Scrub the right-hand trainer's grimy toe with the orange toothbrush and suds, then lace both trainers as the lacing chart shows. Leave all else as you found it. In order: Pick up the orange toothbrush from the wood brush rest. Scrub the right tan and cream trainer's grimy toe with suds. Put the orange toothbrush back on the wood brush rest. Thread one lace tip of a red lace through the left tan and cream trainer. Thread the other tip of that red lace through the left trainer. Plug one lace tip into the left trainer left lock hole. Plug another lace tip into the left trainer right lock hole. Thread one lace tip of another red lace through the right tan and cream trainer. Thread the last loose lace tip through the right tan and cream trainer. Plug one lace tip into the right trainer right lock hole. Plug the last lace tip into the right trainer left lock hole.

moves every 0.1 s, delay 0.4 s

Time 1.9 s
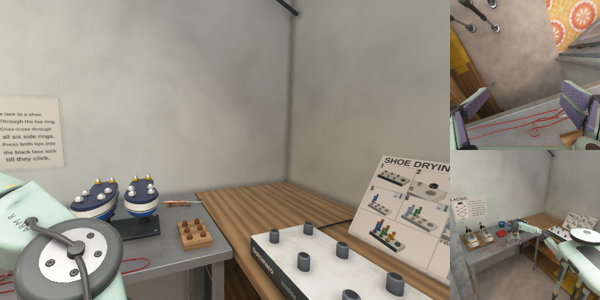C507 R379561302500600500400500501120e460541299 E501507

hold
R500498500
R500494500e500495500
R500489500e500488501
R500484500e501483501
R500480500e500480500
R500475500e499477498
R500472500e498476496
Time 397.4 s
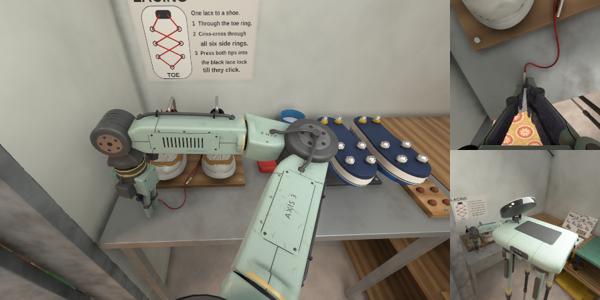C542 R454614325500600499596500473005e544562320 E483541

R497508489499500500500e498503502
hold
hold
R500499500
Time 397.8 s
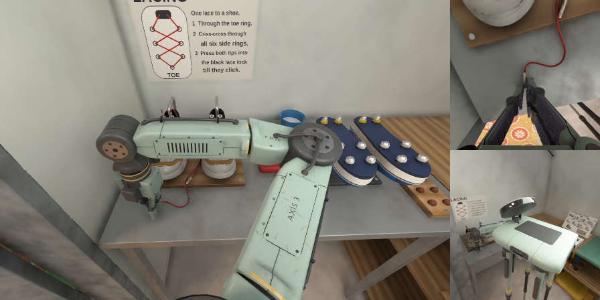C542 R454617322500600501597500477005e544563320 E483541

R500500500500500500510
R500500500500500500506
hold
hold
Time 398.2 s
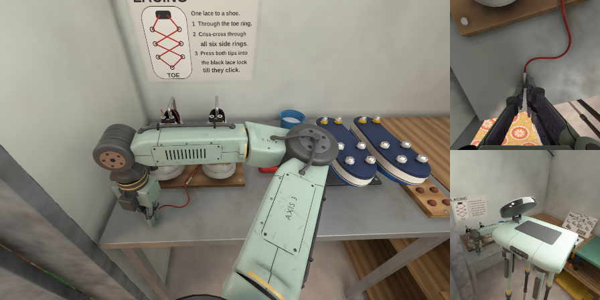C542 R454620319500600500597500477005e544564320 E483541

R500499500500501500524
R500492501500509500500
R500486502500520500500
R501490503500531500500e502485496
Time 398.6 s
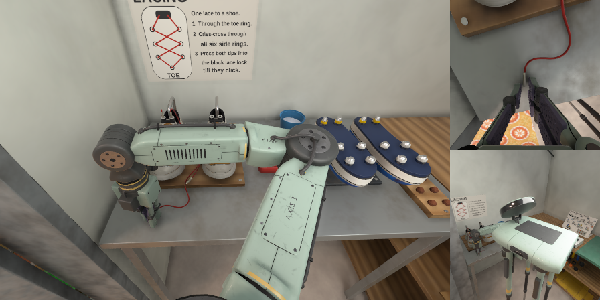C542 R454619319500600500597500477012e544564320 E483541

R501497504500540500500e501486496
R501501505500544500500e502487496
R501501505500544500500e502487496
R502500504500544500500e501486495
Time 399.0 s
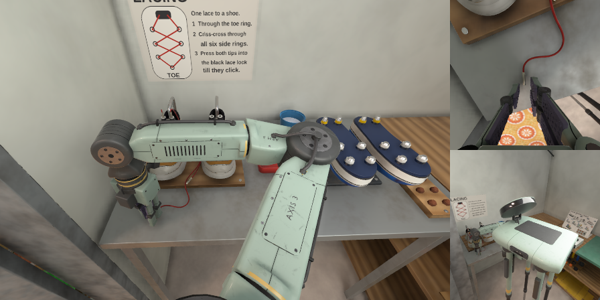C542 R454616319500600500593500464024e544562320 E483541

R501500504500544500500e502486495
R501501505500545500500e500488496
R501501505500545500500e500487496
R501500505500545500500e500486495
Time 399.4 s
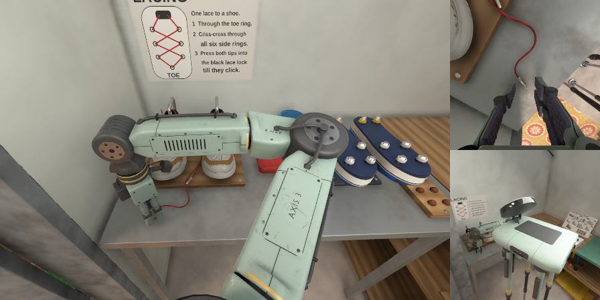C542 R454616321500600500555500417036e544556318 E483541

R501500504500544500500e500490496
R501501504500545500500e501503500
R501501504500545500500e501504501
R501500505500543500500e500494498
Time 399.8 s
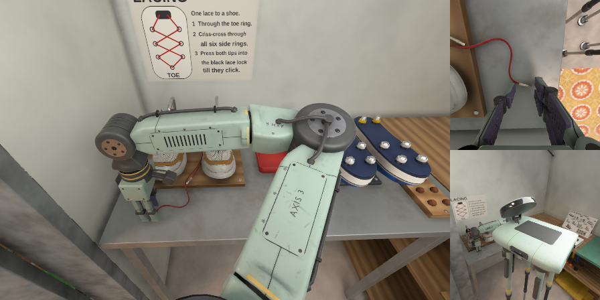C542 R455616323500600500492500400036e545550316 E483541

R501500505500543500500e500498499
R501500504500545500500e501505501
R501501504500544500500
R501501505500545500500e500497499
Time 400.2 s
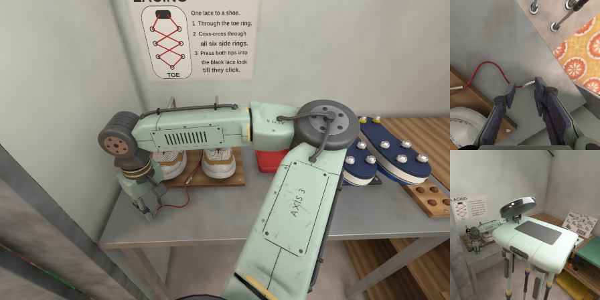C542 R455616325500600500432500427036e545549315 E483541

R501501504500541500500e501506502
R501500503500526500500e501508502
R501500501
hold
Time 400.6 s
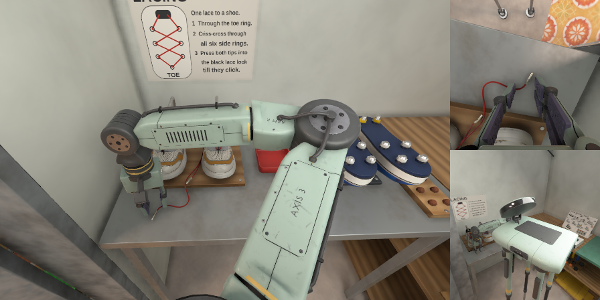C542 R455616327500600500401500483036e545548315 E483541

R500500500500500500500
R499501500500500500479
R499506499500502500500
R499511498500503500500
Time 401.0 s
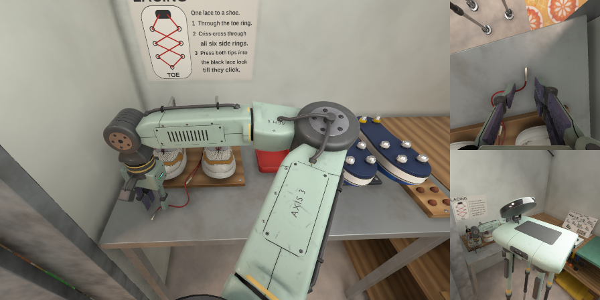C542 R456616328500600500403500522036e545550315 E483541

R499512498500502500500
R500509499500501500477
R500505500
R500502500
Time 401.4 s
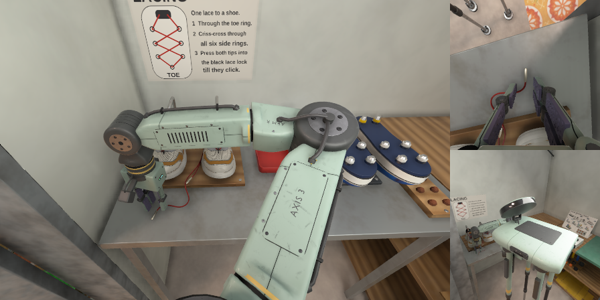C542 R456618328500600500403500524027e545550316 E483541

hold
hold
hold
hold
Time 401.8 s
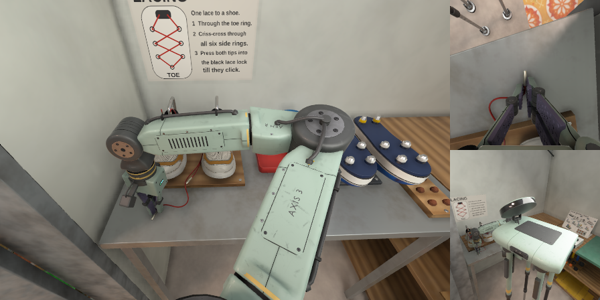C542 R455621328500600500403500526006e545552316 E483541

hold
R501483503500498500500
R505465508500495500500
R517459519500484500500e512490489
R528462530500471500500e517499488
R535465536500464500500e517505489
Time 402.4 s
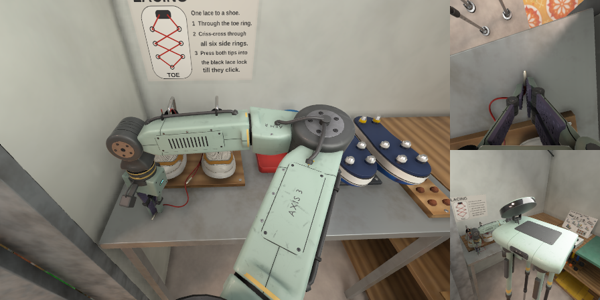C542 R455621328500600500403500526005e545552317 E483541

R537467537500463499500e515507491
R538467538501462499500e511505493
R536468539502460500500e508501494
R531472541505458502500e507493491
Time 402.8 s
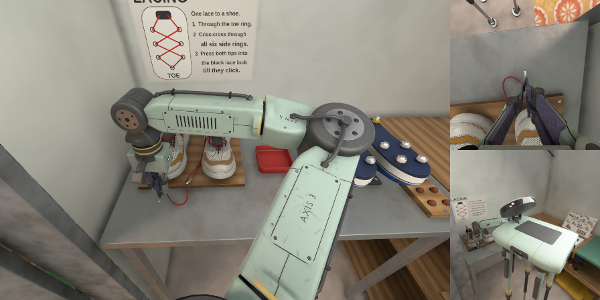C542 R462606335499600500400499502005e550549312 E483541

R524478541509457503500e508498492
R517483539513457504500e510511495
R512487539517457505500e511519497
R510490539519458505500e511522497
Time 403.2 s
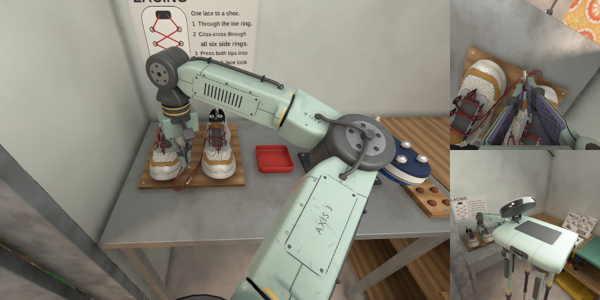C542 R478591352499600500415499448005e555552309 E483541

R510493536521461504500e513523494
R517501528522470505500
R522509520520480506500e526544480
R517514513514489505500e518540486
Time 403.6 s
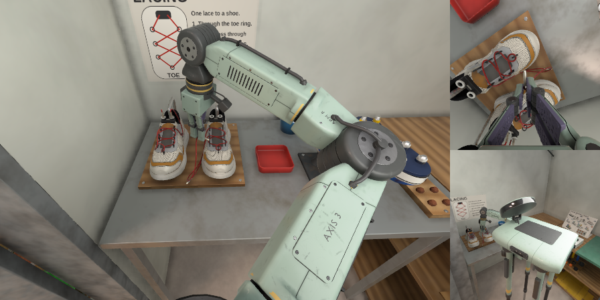C542 R486584368488598514462508408005e559555307 E483541

R506514508507495502500
R499508504
R500504501
hold
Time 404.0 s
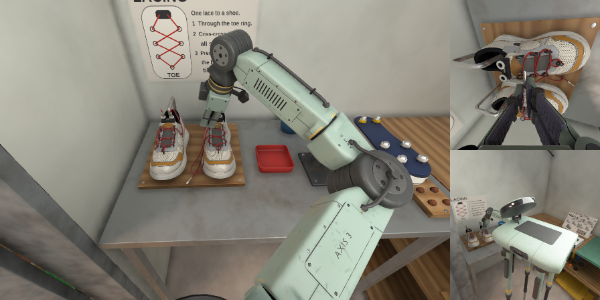C542 R492583381471590533503536407005e567568302 E483541

R500500500
R500500500
R503501501
R506502501
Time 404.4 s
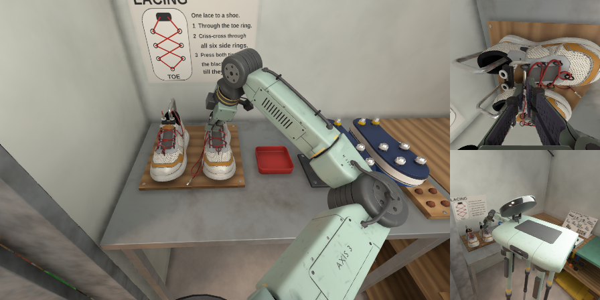C542 R494589383468587537507541409005e569576300 E483541

R507502502
R506501502500500500510
R504501501500500500504
R502499499501499500540
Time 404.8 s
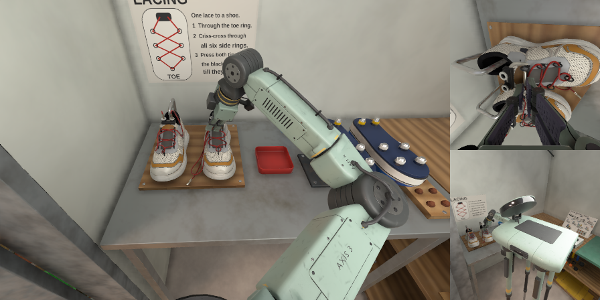C542 R495589383468587537507541409005e569576300 E483541

R504493496504493496538
R507487494508485490500
R507490494513476483500e506490492
R506497496517468477500e506492492
